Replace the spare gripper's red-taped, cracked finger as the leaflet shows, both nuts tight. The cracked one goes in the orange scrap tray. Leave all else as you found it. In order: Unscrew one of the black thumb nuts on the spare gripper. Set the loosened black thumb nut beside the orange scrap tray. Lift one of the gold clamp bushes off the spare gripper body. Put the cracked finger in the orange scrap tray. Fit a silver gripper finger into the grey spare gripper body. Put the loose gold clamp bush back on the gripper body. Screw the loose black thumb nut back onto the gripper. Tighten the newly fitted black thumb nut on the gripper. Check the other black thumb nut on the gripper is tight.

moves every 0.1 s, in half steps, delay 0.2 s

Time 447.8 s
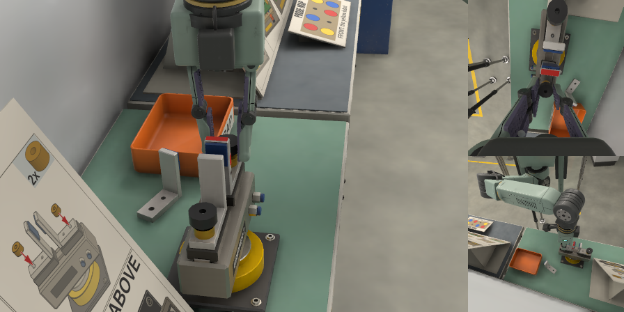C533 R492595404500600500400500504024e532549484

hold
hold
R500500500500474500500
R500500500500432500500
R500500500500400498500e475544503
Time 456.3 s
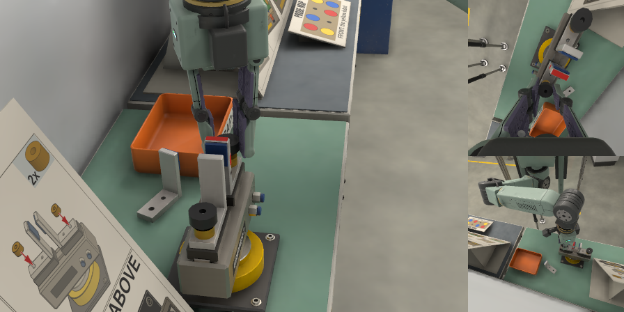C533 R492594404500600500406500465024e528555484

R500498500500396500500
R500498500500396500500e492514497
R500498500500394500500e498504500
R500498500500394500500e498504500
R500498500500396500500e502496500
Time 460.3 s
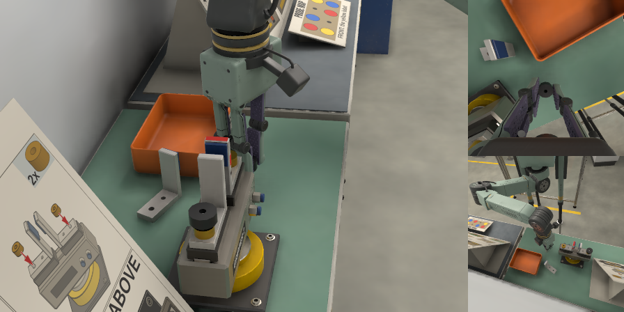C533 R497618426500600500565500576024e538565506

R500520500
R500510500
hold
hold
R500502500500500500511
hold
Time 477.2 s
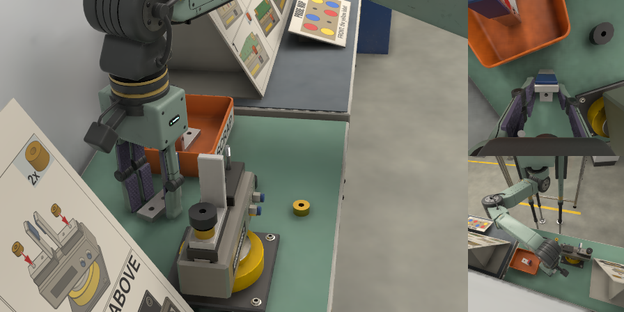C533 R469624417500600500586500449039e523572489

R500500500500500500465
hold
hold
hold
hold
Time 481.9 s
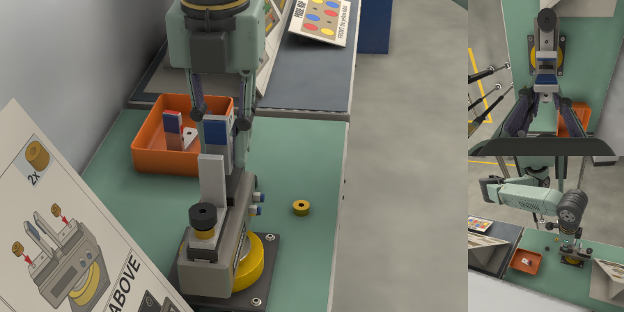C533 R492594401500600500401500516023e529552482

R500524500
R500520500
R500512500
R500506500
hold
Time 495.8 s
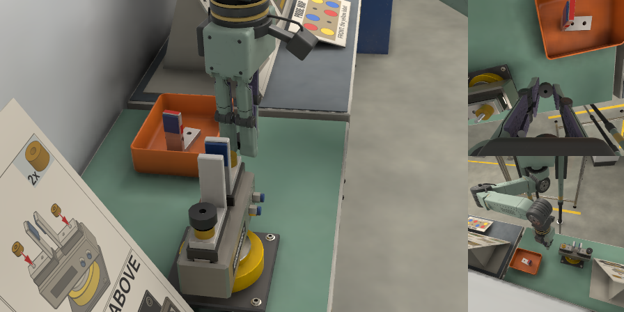C533 R496605426499600500532500595024e536567505

R486432427500422500500
R485458417502434500500
R485478421500446500500
R489506446500466502500
R494526473500482502500e494502487
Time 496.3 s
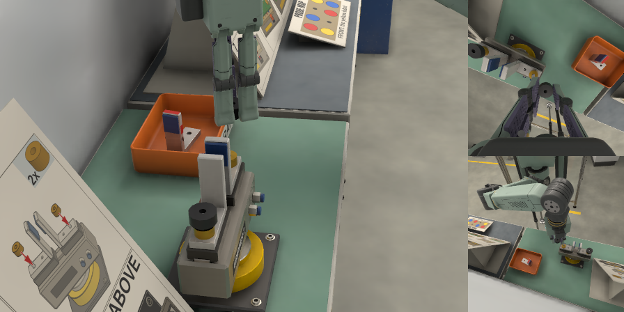C533 R493587409500600500467500595024e527561488

R499524492500492502500e502498502
Re503498505
R500500500498500500500
hold
hold
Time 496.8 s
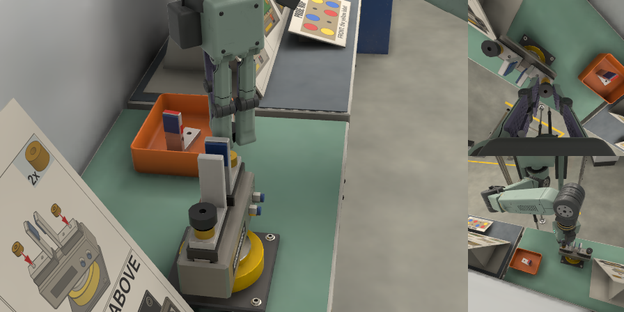C533 R492591404499600500455500589024e524561483

R498502500
R498506500
R498508498
R500510500
R500510500
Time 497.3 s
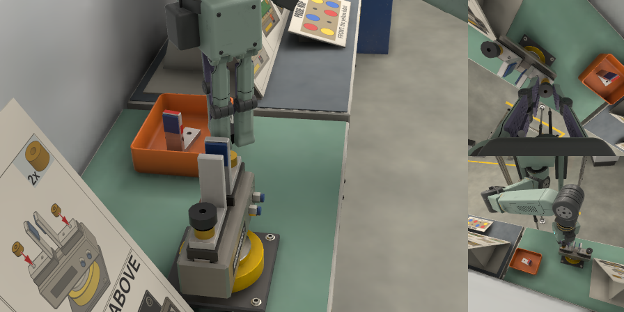C533 R492591404500600500455500589024e524562483

R500510500
R500510500
R500510500
hold
hold
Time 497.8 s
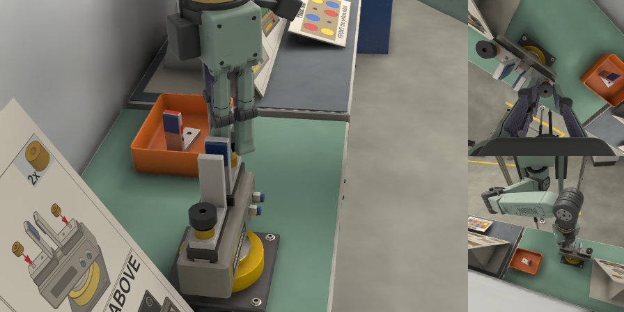C533 R492594404500600500455500590024e524563483

R500502500500544500500
R500502500500588500500
R500502500500608500500
R500502500500608500500
R500502500500608500500
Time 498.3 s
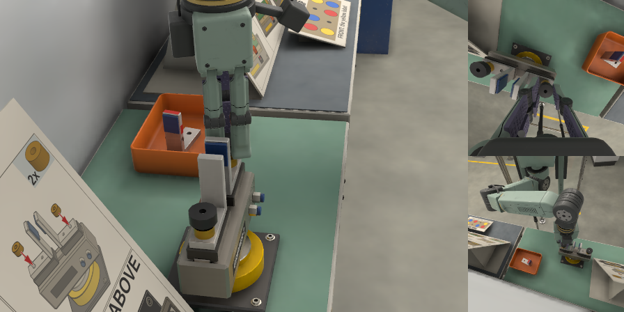C533 R492594404500600500495500600024e525560484

R500502500500610500500e512482504
R500502500500608500500e504494503
R500502500500608500500e498504502
R500502500500608500500e500502502
R500502500500608500500e498504500
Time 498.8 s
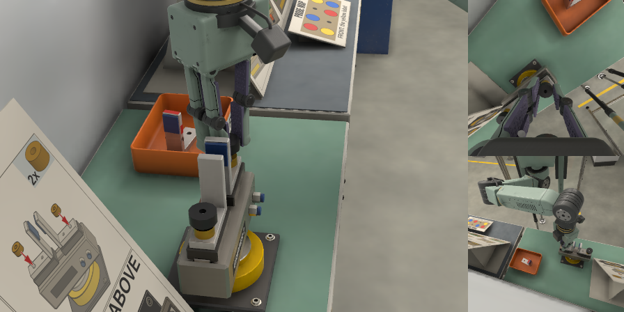C533 R492594404500600500581500559024e529554484

R500502500500610500500e502498500
R500502500500608500500e498502500
R500502500500608500500e500498500
R500502500500606500500e498502500
R500502500500610500500e502498500
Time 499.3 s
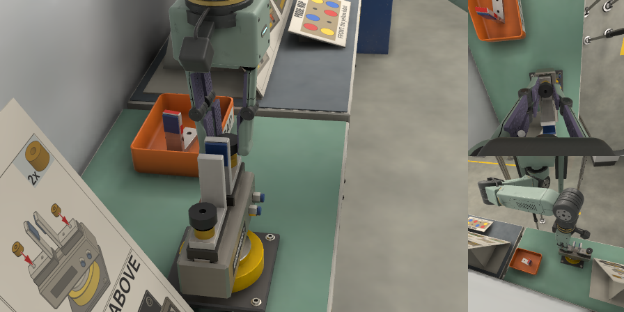C533 R493594404500600500594500465024e528554484

R498502500500608500500e498502498
R498502500500610500500e500498498
R498502500500608500500e498502500
R498502500500608500500e502498500
R498502500500608500500e498502498
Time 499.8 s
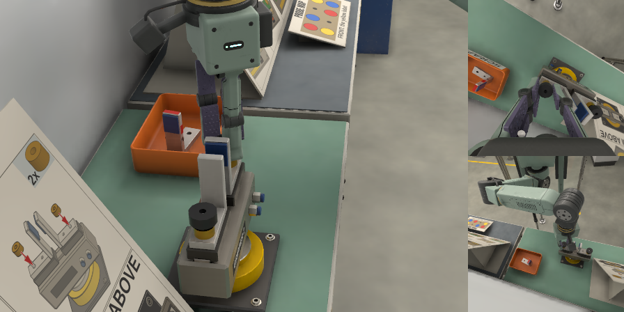C533 R493594404500600500521500402024e529554484

R498502500500608500500e496508499
R498502500500610500500e498504500
R500502500500608500500e498504500
R500502500498610500500e500500502
R500502500498610500500
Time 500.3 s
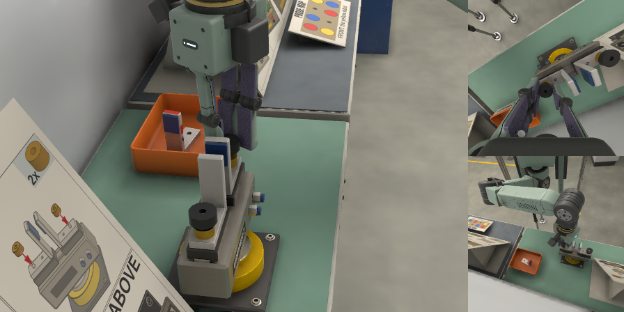C533 R492594404500600500430500428024e528554484

R500502500500602500500
R500502500500564500500
R500502500500524500500
hold
hold
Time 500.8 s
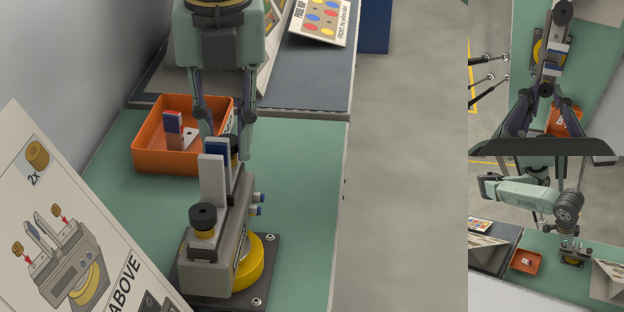C533 R492594404500600500400500499024e531550484

R500502500500500500510
R500502500500500500508
hold
hold
R500498500500474500500
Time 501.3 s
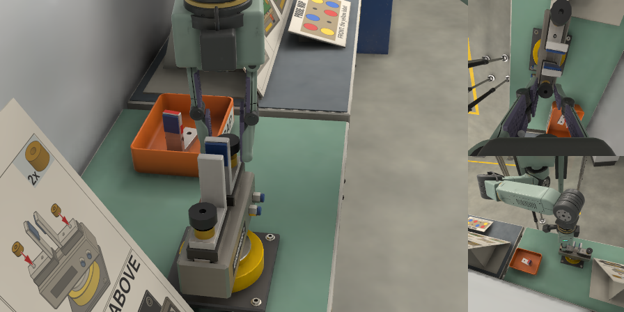C533 R492595404500600500400500500032e531549484

R500498500500432500500e482532501
R500500500500402500500
R500502500500388500500
R500500500500388500500
R500500500500388500500
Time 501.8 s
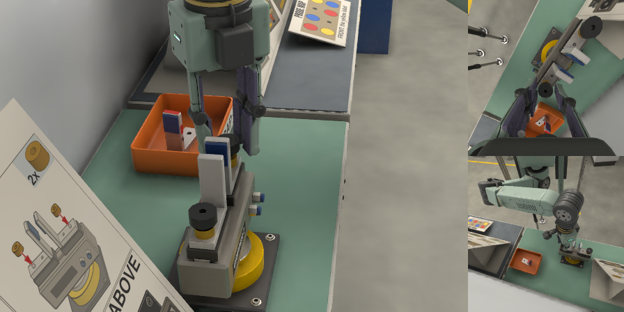C533 R492595404500600500413500450032e528555484

R500500500500386500500
R500500498500388500500e492514497
R502500498500390500500
R502500500500388502500e502496500
R500502500500390502500e502498502
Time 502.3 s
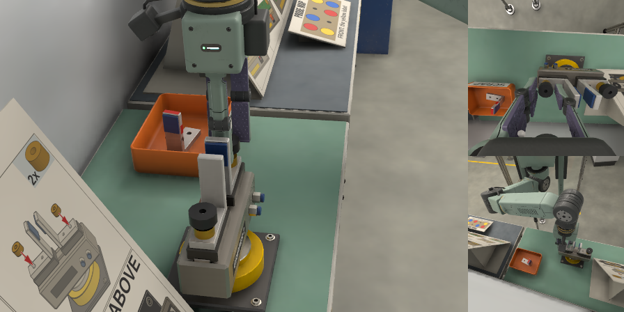C533 R492594404500600500498500400032e524562483

R500498502500390500500e500500500
R500500500500388500500e498500498
R500500500500386500500
R500500500500390500500e502498500
R500500500500388500500e502498500
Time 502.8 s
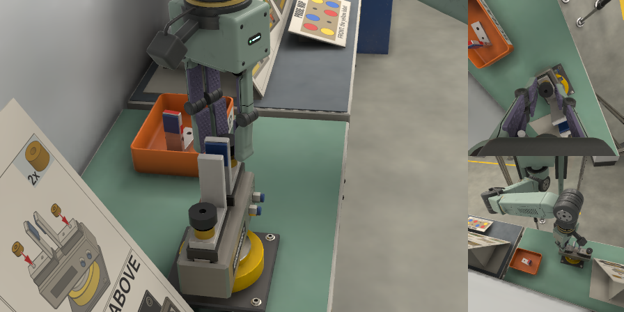C533 R492595404500600500584500445032e524563483

R500500502500390500500e505492505
R500500500500390500500
R500500502500390500500e502498502
R500500500500388500500e500500500
R500498502500388502500e504492503
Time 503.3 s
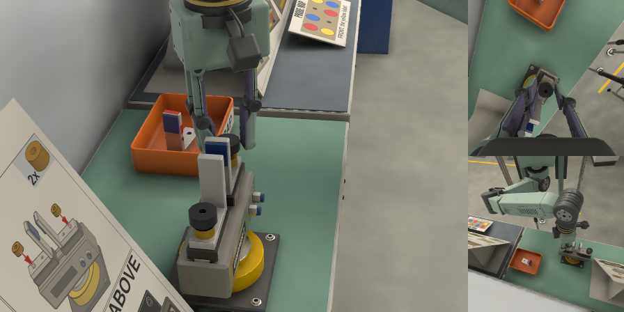C533 R492594404500600500591500542032e524563483

R500500500500388500500e500500500
R500500500500390500500e500502500
R498500498500388500500e500502500
R498500500500388500500e496506497
R500500500500388500500e500498500
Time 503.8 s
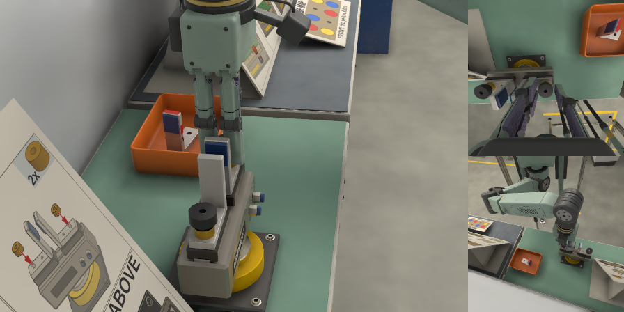C533 R492594404500600500512500599032e524563483

R500500500500390500500
R500500500500388500500e492518497
R500500500500412500500
R500500500500456500500
hold
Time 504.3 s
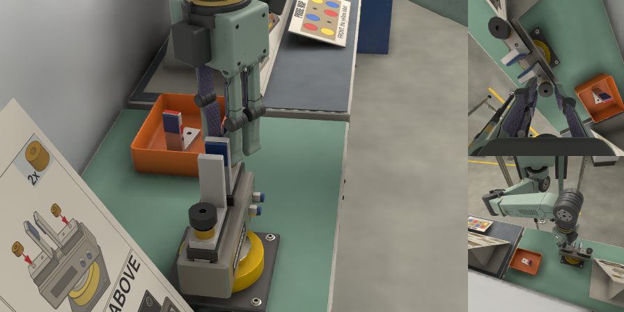C533 R492594404500600500423500563032e523565483

R500500500500498500500
hold
hold
R500500500500502500468
hold
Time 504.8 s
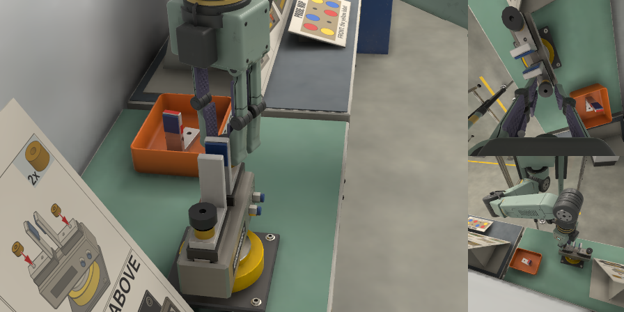C533 R492594404500600500416500554032e522566483

hold
hold
hold
hold
hold
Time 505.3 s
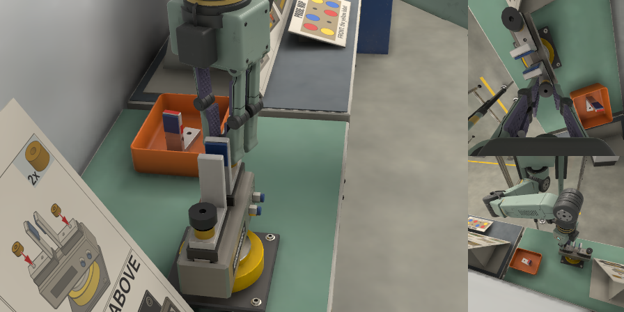C533 R492594404500600500416500555024e522566483

hold
R500500500500524500500
R500500500500566500500
R500500500500598500500
R500500500500612500500
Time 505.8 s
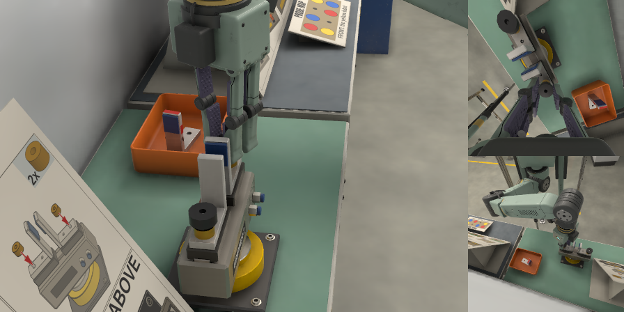C533 R492594404500600500423500564024e522566483

R500500500500612500500
R500500500500612500500
R500500500500612500500
R500500500500614500500e512476502
R500500500500610500500e508486501
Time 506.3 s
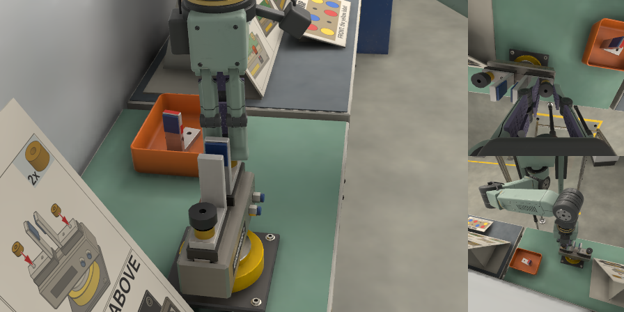C533 R492594404500600500513500599024e527558484

R500500500500610498500e500498498
R500500500500612498500e502496498
R500500500500612500500e500502502
R500500500500612500500e500500500
R500500500500612498500e496506499
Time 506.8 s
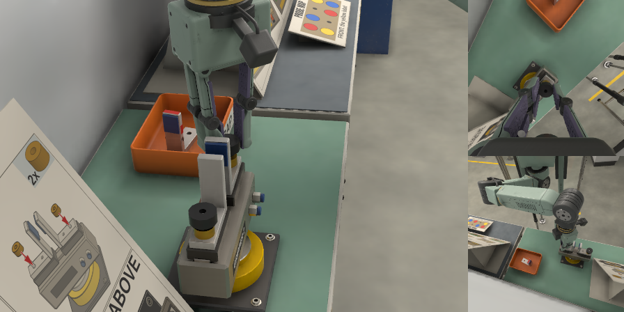C533 R492594404500600500591500541024e529554484

R500500500500614500500e500496498
R500500500500612500500e498502498
R500500500500612498500e502496498
R500500500500612498500e498502498
R500500500500610500500e496504499
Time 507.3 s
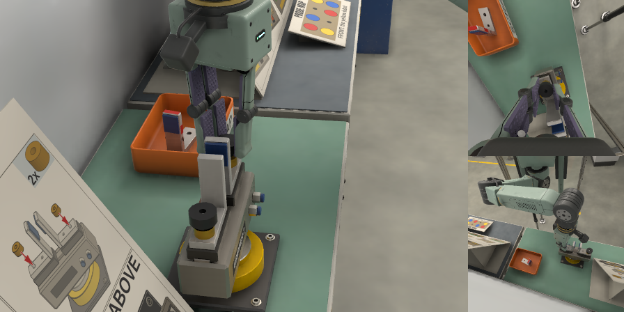C533 R492594404500600500583500444024e528554484

R498500500500612500500e498504500
R498500500500614500500e500500500
R498500500500612500500e500500500
R498500500500612500500e502498500
R498500500500612500500e502498500
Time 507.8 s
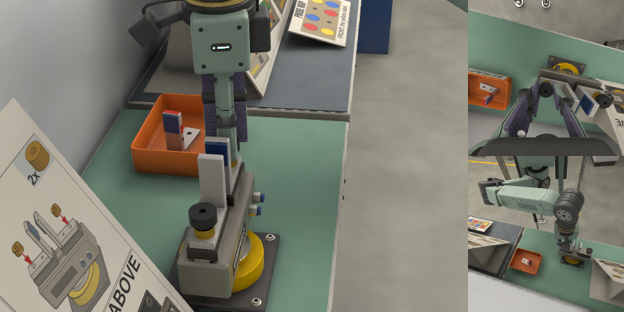C533 R492594404500600500495500400024e528554484

R498500500500614500500e502498500
R498500500500614500500e502498502
R498500500500610500500
R498500500500610500500e506490501
R498500500500588500500e500502502
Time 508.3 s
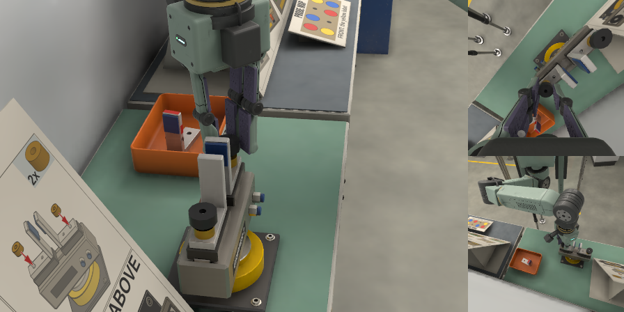C533 R492594404500600500413500451024e529554484

R498500500500544500500
hold
hold
R498500500500500500510
R498500500500500500508
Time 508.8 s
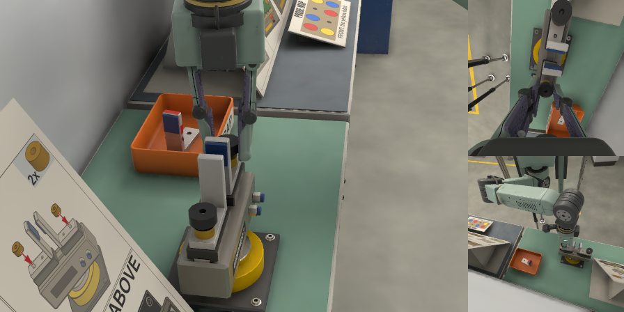C533 R492595404500600500400500499024e529553484

hold
hold
R502500500500492500500
R502500500500454500500
R500500500500414500500
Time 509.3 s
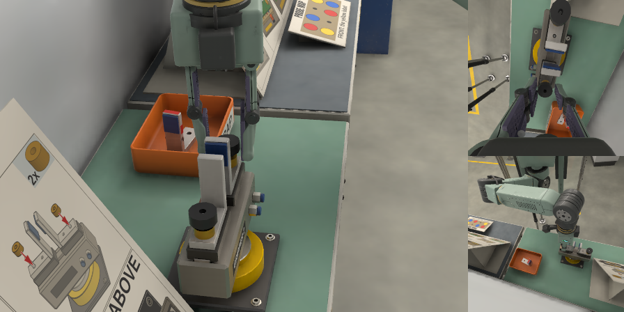C533 R492594404500600500400500499032e529552484

R500502500500392500500e476542497
R500502500500388500500
R500500500500388500500
R500500500500386500500e490518497
R500500498500388500500e496508497
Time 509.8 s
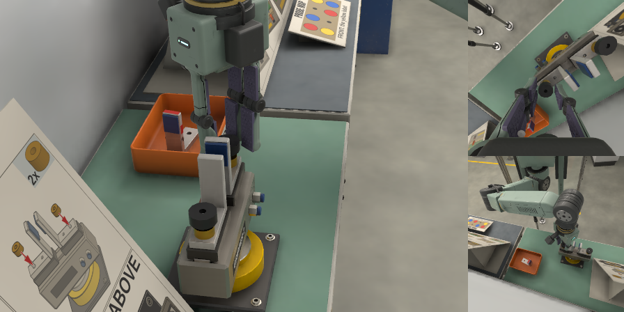C533 R492595404500600500432500426032e525560484

R500500498500390500500e496506497
R502500500500388500500e500500500
R502500500500390500500
R500500500500390502500e502498502
R500500500500388500500e502498502
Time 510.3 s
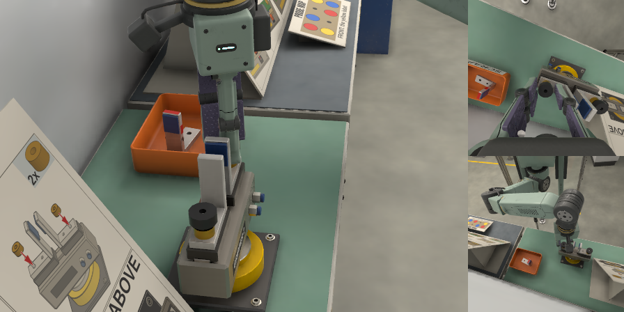C533 R492595404500600500527500404032e524563483

R500500502500390500500e506490503
R500500500500388500500
R500500500500390500500e500500500
R500500500500390500500e500502502
R500498502500388500500e504494503
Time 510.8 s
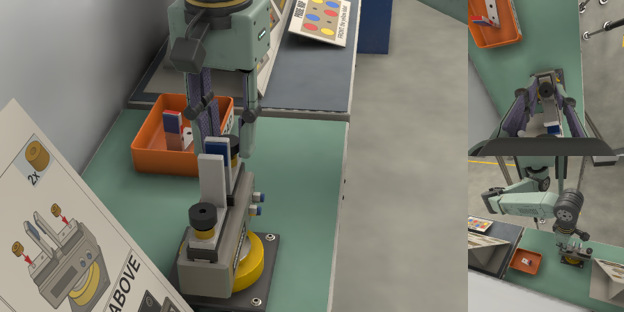C533 R492595404500600500596500473032e524563483

R500500500500386500500e502498502
R500500500500390500500e498504500
R500500500500388500500e500500500
R500500500500390500500
R500500502500390500500e502498502
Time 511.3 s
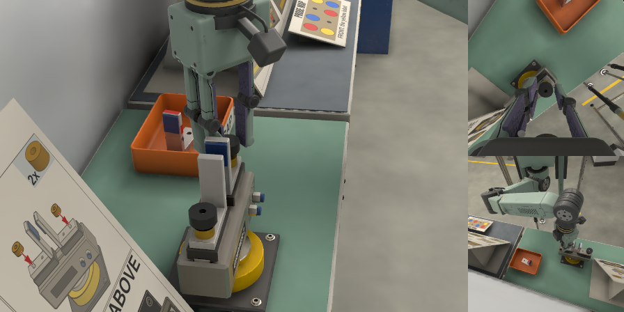C533 R492595404500600500573500568032e524563483

R498502500500390500500e500500500
R500500502500390500500e504490501
R500500500500388500500e500500500
R500500500500388500500e496508497
R498500498500390500500e498504498
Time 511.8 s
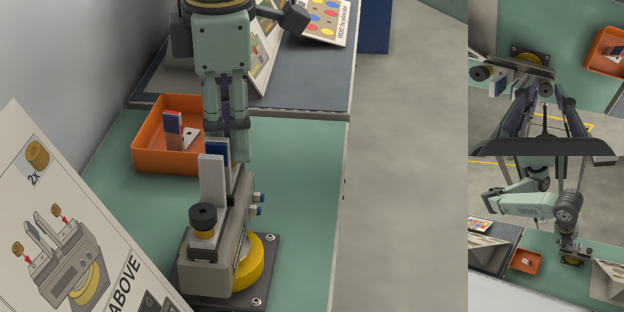C533 R492595404500600500481500598032e524563484

R498500500500396500500
R500500500500434500500
R500500500500474500500
R500500500
hold
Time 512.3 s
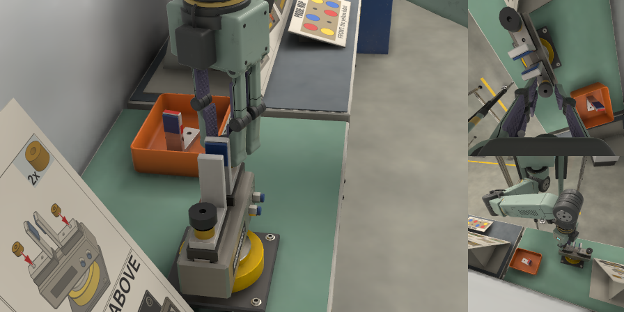C533 R492595404500600500416500555032e523565483

R500500500500502500468
hold
R500500500500500500500
hold
hold
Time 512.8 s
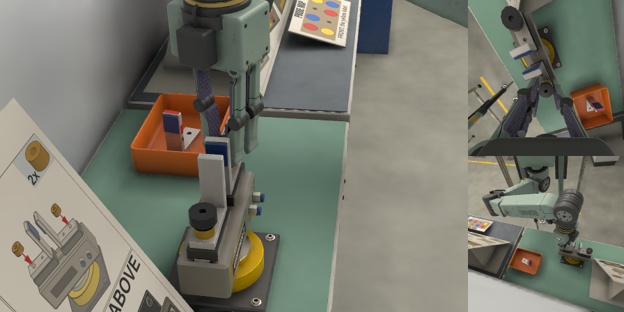C533 R492595404500600500416500554025e523565483

hold
R498500500500508500500
R500500500500546500500e509480505
R500500502500586500500
R500500502500608500500
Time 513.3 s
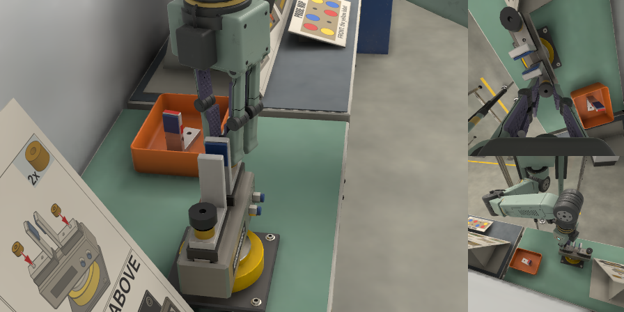C533 R492595404500600500419500559024e523565483

R500500502500612500500
R500500500500612500500
R500500500500612500500
R500500500500614500500e510482499
R500500500500610500500e504492499
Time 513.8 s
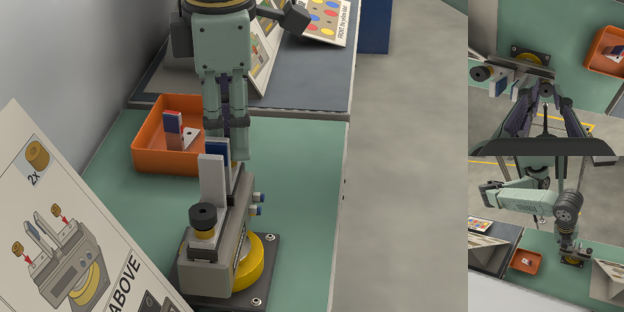C533 R492595404500600500503500600024e527557484

R500500500500612498500e500500498
R500500500500614498500e496506499
R500500500500614500500e498502500
R500500500500614500500e498502500
R500500500500610500500e502496498
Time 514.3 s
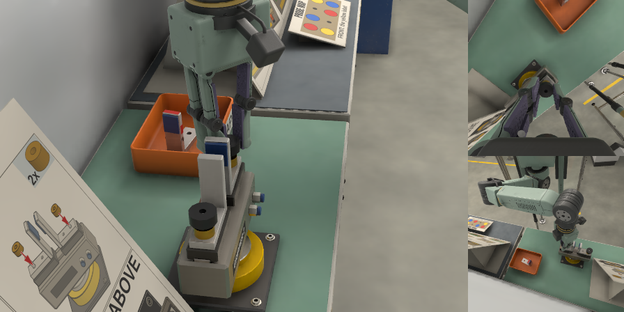C533 R492595404500600500587500550024e528555484

R500500500500612498500e500498498
R500500500500612498500e500498498
R500500500500612498500e494508499
R500500500500612498500e500498498
R500500500500610498500e498502498
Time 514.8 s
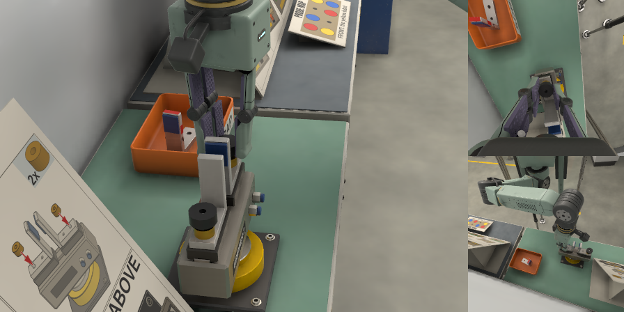C533 R492595404500600500588500452024e529554484

R500500500500610498500e502496498
R500500500500612498500e496504497
R500500500500612500500e502496500
R500500500500614500500e498504500
R500500500500610500500e498502500
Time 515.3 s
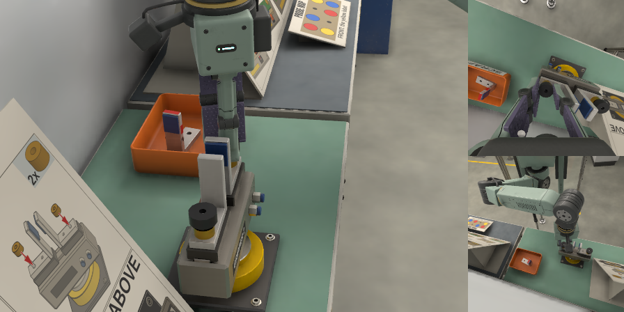C533 R492595404500600500505500400024e529554484

R500500500500612500500e496506499
R500500500500612500500e502498500
R498500500500610500500e500500500
R498500500500610500500
R498500500500604500500e514476500
